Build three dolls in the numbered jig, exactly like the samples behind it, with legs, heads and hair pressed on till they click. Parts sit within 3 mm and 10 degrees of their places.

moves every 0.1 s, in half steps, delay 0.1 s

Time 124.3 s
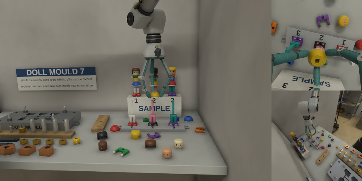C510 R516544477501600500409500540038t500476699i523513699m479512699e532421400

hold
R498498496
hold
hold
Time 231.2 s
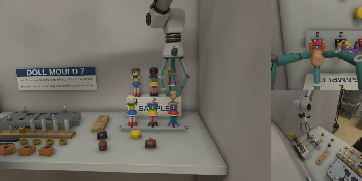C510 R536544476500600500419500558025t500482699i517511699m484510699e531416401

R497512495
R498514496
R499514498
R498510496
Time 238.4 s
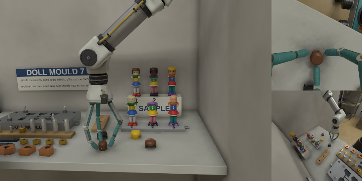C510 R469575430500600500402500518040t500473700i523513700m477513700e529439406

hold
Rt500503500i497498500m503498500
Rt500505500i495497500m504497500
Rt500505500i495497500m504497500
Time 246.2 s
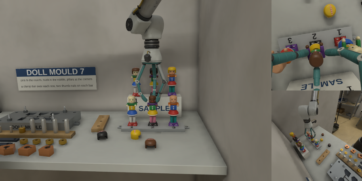C510 R514549478499600499429500571041t500473699i523513699m477513699e531422404

hold
R498472496t500496500i503502500m496502500
R498446496
R498414488503496501500
R495408469500490500500
R492452432502478499500e503444449
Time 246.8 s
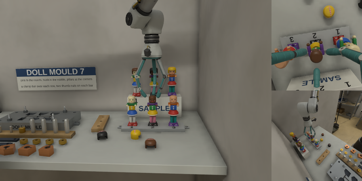C510 R514540477499600500429499570048t500469699i526515699m473515699e531415399

R486512399501468497500
R483564376502464499500
R484586369500466500500
R485594370500476500500
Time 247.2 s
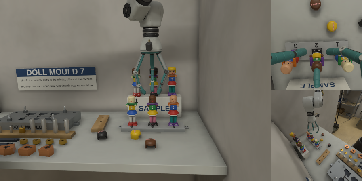C510 R513542461500600500418500557048t500469699i526515699m473515699e531408393

R484596373500486500500
R484596382
R485592393
R486576417
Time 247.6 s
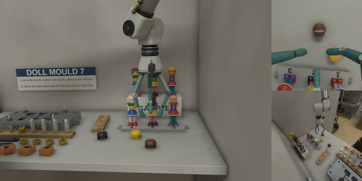C510 R511556443500600500413500550048t500469699i526515699m473515699e531408393

R489558440
R492534468
hold
hold
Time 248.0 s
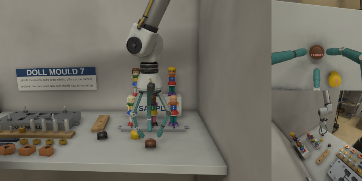C510 R510568431500600500413500550048t500469699i526515699m473515699e532414395

hold
R496498497
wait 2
R497508499
R497518499499500498500
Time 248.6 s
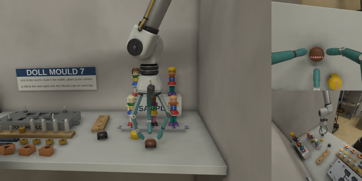C510 R509569431500600500413500550048t500469699i526515699m473515699e532414395

R497526499
R499528498
R499524498
R499518498
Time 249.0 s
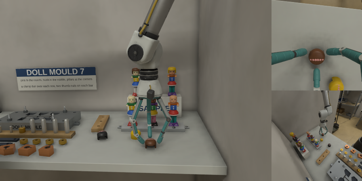C510 R509573431500600500413500550048t500469699i526515699m473515699e532417397

hold
hold
hold
Rt500502500i498499500m502499500
Rt500505500i496498500m504498500
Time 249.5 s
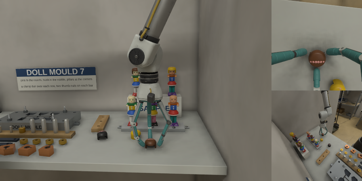C510 R510575431500600500413500550048t500470699i526515699m474515699e532419398

hold
Rt500505500i496498500m504498500
Rt500504500i497498500m504498500
Rt500504500i497498500m504498500
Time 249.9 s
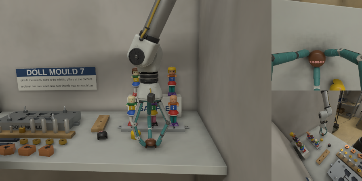C510 R510575431500600500413500550037t500476699i522513699m478513699e532419398

Rt500501500i498499500m502499500
Rt500505498i493496498m506496498
Rt500506498i491495497m508494497
Rt500507498i491494497m509494497
hold
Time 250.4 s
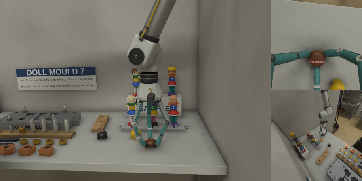C510 R510575431500600500413500550035t500477699i520512699m479512699e532419398

hold
R495472503
R493444513500502500500
R485408537500506500500
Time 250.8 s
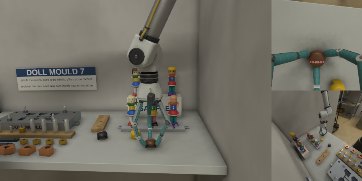C510 R509573432500600500413500550035t500477699i520512699m479512699e532417397

R477386564500510500500e497446472
R466378592500512500500e496462479
R458380611500512500500
R452392626498510501500
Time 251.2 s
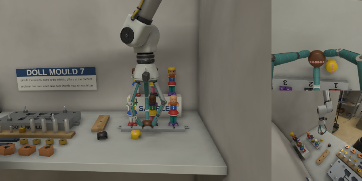C510 R506555443500600500416500554035t500477699i520512699m479512699e532409393

R451402636
R449420641498504501500
R452438637
R460470610
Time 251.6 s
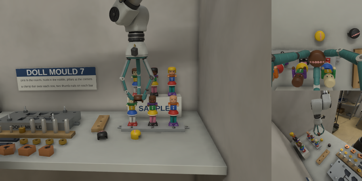C510 R498540466500600499418500558035t500477699i520512699m479512699e532416399

R471498578
R484510542
R491508518
hold
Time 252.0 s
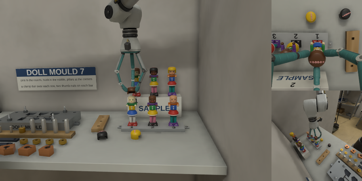C510 R494539479500600499419500558035t500477699i520512699m479512699e530425406

R498498496502500499500
hold
R498498496
R498502496
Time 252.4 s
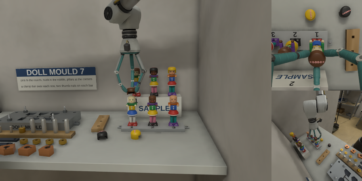C510 R494539480500600499418500558035t500477699i520512699m479512699e530425406

R498506496503500501500
R498510496
R500512496
R498514496502500499500
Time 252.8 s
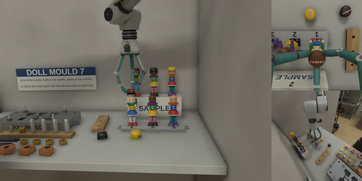C510 R494540479500600500419500558035t500477699i520512699m479512699e530425406

R498520496i491495498m509496498
R496522497
R498522496
R499514498
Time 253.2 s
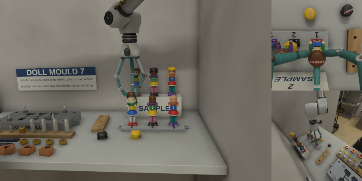C510 R493543479500600501419500558035t500477699i521512699m479513699e530426407

R498508496
hold
hold
hold
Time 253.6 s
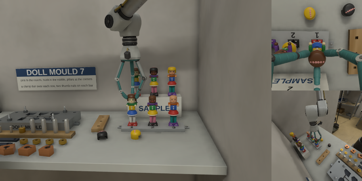C510 R494546479500600501419500558035t500477699i521512699m479513699e530427407

hold
R499500498t500511497i484492495m515491495
R499502498t500518495i476487491m523486491
R499506498t500518494i475486490m525485490
R498510496
R498512496t500518495
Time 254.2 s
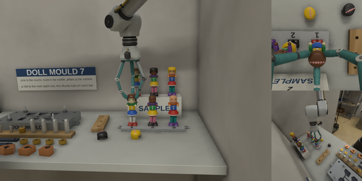C510 R494546479500600501419499558033t500478698i520512699m480512699e530427407

R498516496
R498516496
R498518496
hold
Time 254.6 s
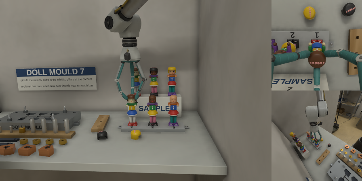C510 R493547479500600501418499558033t500478698i519512698m480512699e530428408

hold
R500510496
R500504496
R499498498
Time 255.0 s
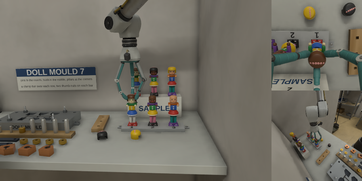C510 R493547479500600501418499558033t500478698i519512698m480512698e530428408

R499494498
R499492498
R498492496
R498492496t500519494i477486492m524486492
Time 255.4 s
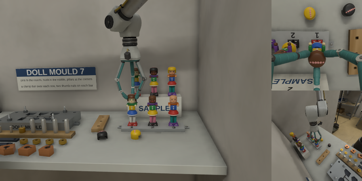C510 R494546479500600501419500558033t500478699i519512698m480512699e530427407

hold
hold
hold
hold
R497498499
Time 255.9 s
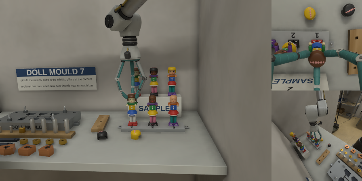C510 R494546479500600501419499558033t500478698i520512699m480512699e530427407

Rt500514496i482489494m518489494
Rt500505499i494496499m506496499
R498498496t500499500i501500500m499500500
R498498496t500499500i501501500m499501500
Rt500498500i501501500m499501500
Rt500498500i502501500m499501500
Rt500495500i504502500m496502500
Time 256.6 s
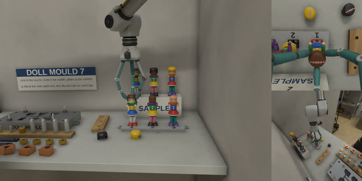C510 R494546479500600501419500558038t500475699i522514699m478514700e530427407

Rt500495500i504502500
Rt500496500i503501500
Rm498501500
Rt500499501i501500500m499500500
hold
Rt500499500
